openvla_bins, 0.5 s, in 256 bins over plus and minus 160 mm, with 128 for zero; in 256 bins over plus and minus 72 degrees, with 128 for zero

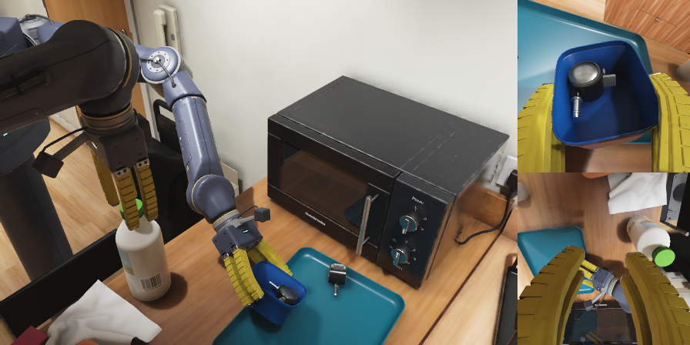R -195 54 677, 1 79 62, -62 -48 62, 45. L 24 240 891, 54 81 -23, -54 12 -84, 90. Camera 1738, -1 -79 -62

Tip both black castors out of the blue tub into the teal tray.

128 128 128 128 128 128 102 129 128 126 126 126 128 198
